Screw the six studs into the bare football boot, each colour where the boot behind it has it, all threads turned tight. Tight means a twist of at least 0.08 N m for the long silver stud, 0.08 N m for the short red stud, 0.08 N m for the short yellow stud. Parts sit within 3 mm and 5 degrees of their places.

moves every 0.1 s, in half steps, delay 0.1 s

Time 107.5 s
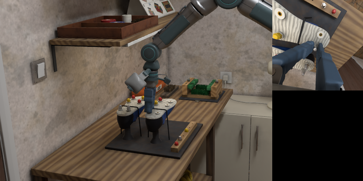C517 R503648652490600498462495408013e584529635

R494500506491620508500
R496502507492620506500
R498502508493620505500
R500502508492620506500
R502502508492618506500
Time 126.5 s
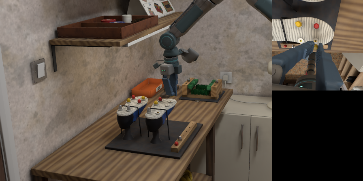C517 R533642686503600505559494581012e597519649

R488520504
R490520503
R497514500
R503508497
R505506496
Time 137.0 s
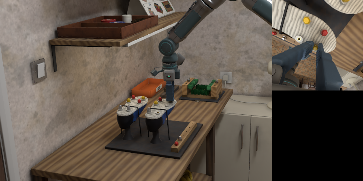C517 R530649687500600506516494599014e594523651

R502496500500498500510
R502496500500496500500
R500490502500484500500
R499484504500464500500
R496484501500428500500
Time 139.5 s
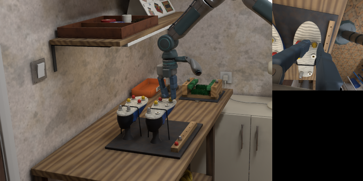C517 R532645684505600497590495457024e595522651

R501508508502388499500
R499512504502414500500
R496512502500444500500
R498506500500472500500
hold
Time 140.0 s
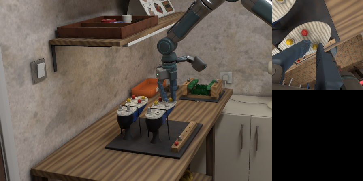C517 R532648686506600502594494535024e594524651

R501496496502500501500
hold
R501496496500502500486
R501498496500506500500
R501498496500516500500
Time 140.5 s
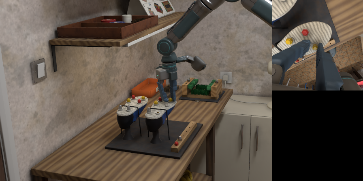C517 R532648686506600502593494535024e594524651

R502498494500538500500
R502498494500562500500
R501498492500588500500
R500498490500608500496
R498498490500616500504
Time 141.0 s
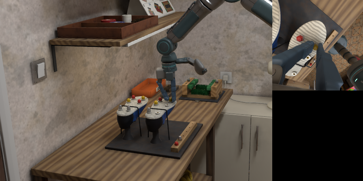C517 R532649685506600499598494479013e594524652

R496498491500616500500
R494498492500618500500
R494498495500618500500
R493498496499616502500
R492498498499616502500
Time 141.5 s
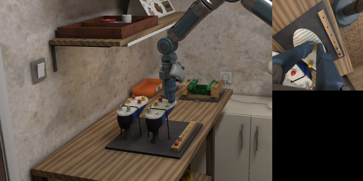C517 R530649683502600495524494403013e594524652

R492498499500616502500
R494498501500618502500
R494498502501618502500
R495498503501616502500
R496498504501616501500
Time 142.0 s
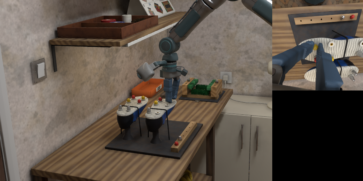C517 R528649684496600496423494436013e595523652

R499498506502616501500
R500498506501618503500
R501498506502618502500
R503498506502616502500
R506498504503616501500
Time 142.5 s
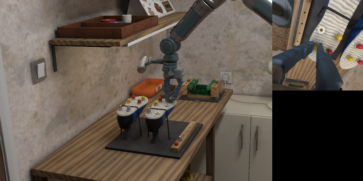C517 R528649686495600502409494541013e595522651

R507498503503618501500
R509498503503618500500
R509498501503616499500
R509498499503608499500
R506498499502568500500
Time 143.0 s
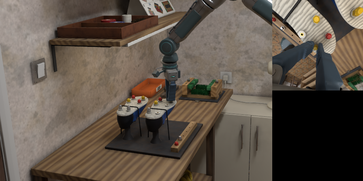C517 R529649687499600506485494599013e595523651

R504498498500524500500
hold
hold
R502496500502500500510
R502496502502498500500
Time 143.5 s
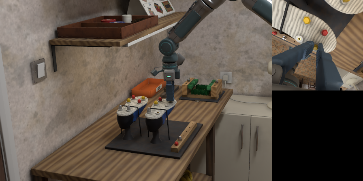C517 R530649687500600505516495599013e595523651

R500492502502484500500
R498488500502462500500
R496482499500428500500
R494484496500398500500
R492488495500386500500
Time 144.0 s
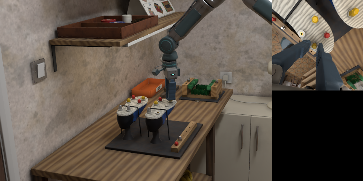C517 R529647688499600506485494599023e595522650

R492494491500384500500
R493496489499382502500
R495496487499382501500
R499496488498382501500
R501498487498384501500
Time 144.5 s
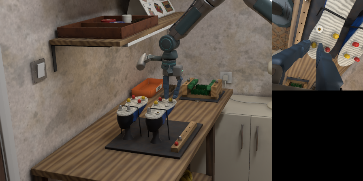C517 R527645686494600502402494520023e596521651

R504498487500384500500
R507496489500382500500
R508496488498382499500
R511498490497384501500
R513498493497384500500
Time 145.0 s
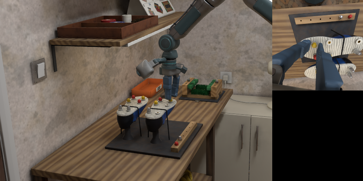C517 R528645683496600496439494421023e596521651

R514496495500382500500
R512496497500382500500
R512498498500382498500
R512498503500384498500
R511498504500384500500
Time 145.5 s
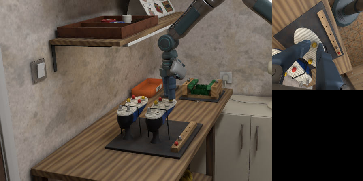C517 R531645683502600495544495411023e596522651

R510498506498382499500
R509498508500382497500
R506502508502384499500
R503506507500388500500
R499510504500414500500
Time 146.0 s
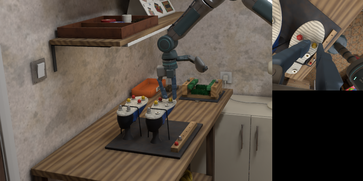C517 R532646685506600500600494500023e595523651

R496512502502444500500
R496508499502472500500
hold
hold
R501496496500506500487
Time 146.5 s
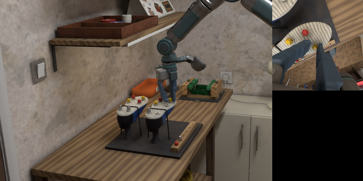C517 R532649686506600502593494536023e594524651

R501496496500516500500
R502496494500538500500
R502498492500564500500
R502498490500590500500
R500498490502608500500
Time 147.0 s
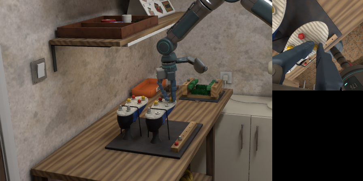C517 R532649686506600500600494500013e594524651

R498498490500616500496
R496498491500616500500
R494498492498616501500
R493498493499618501500
R491498495499618502500
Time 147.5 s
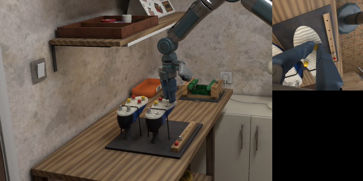C517 R531649684503600495545495411012e594524652

R492498498499616502500
R492498499500616502500
R492498501500618502500
R492498503501618502500
R493498504499616503500
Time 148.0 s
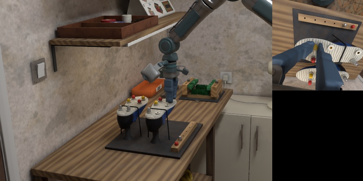C517 R529649684497600496439495421012e595523652

R494498506500616503500
R498498508502618501500
R499498508504618501500
R501498508504616502500
R503498508502616502500
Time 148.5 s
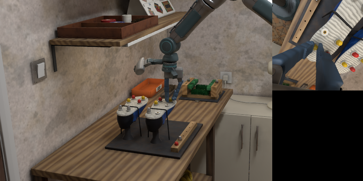C517 R528649685495600500401495509012e595523652

R506498506503616501500
R508498505503618501500
R510498504503618500500
R511498502503616499500
R510498501503608499500
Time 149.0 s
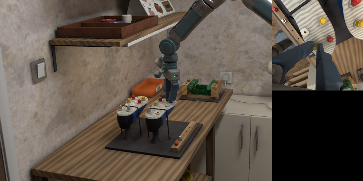C517 R529649687498600506474494596012e595522651

R508498499500568500500
R504498500500524500500
hold
hold
R504498499502498500511
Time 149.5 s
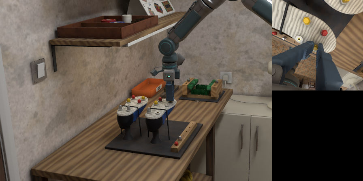C517 R530649687500600506516494599012e594523651

R502496502502496500500
R503490504502482500500
R500486502500464500500
R496486499500430500500
R492484497500402500500
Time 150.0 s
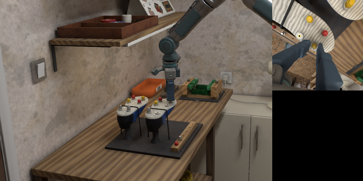C517 R530647688499600506496494600023e595522651

R491488493500390500500
R492494491500388500500
R494498490500386500500
R497496489499386501500
R498496487498388501500
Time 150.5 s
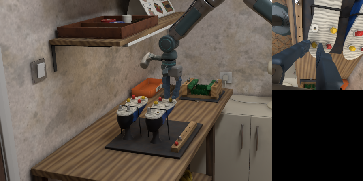C517 R527646687495600503411494545023e596521651

R501496487499388503500
R504498487498386502500
R506498488498388500500
R507498489500388500500
R509496491500388500500
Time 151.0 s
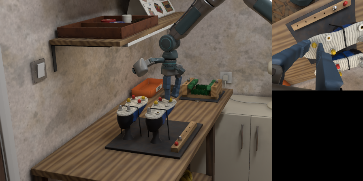C517 R527646684495600497418494444023e596521651

R512496491498386499500
R512496493499386498500
R512498496500388500500
R512498499500388500500
R514502501498388498500
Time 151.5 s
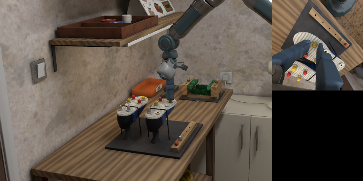C517 R530645683500600495511495401023e596522651

R512506502498392498500
R507512505500416500500
R502514504500444500500
R502508501501472498500
hold
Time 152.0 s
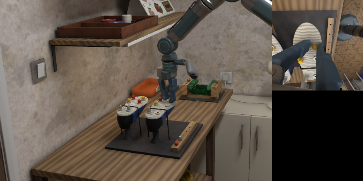C517 R531649684504600496577494437023e594524652

hold
R500498497500508500485
R500498497500516500500
R499498496500538500500
R497498494500562500500
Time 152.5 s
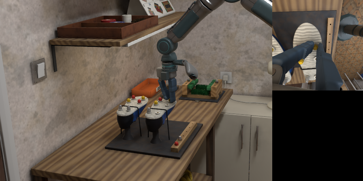C517 R531649684505600496572494431013e594525652

R497498495502586501500
R496498495502602501495
R495498496499610502504
R494498497500610502500
R494498500500610500500
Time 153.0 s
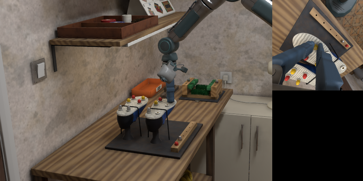C517 R530649683500600494501494400012e595524652

R494498501500610502500
R495498503501610502500
R495498504501610502500
R497500503502610501500
R500502504502610501500
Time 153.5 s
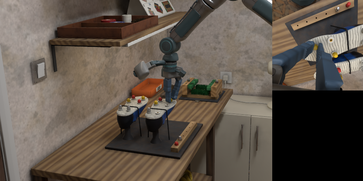C517 R528649684495600497414494449012e595523652

R500502506502610501500
R502504506502610500500
R505506505502610500500
R506506504503608501500
R507506503502598499500
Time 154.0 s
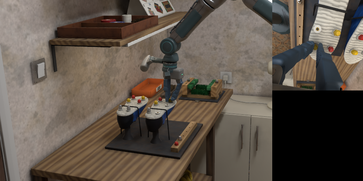C517 R528649686495600503419494558012e595522651

R507506502501586499500
R506506502500576500500
R506506501500568500500
R506506500501558498500
R505508497502548498500
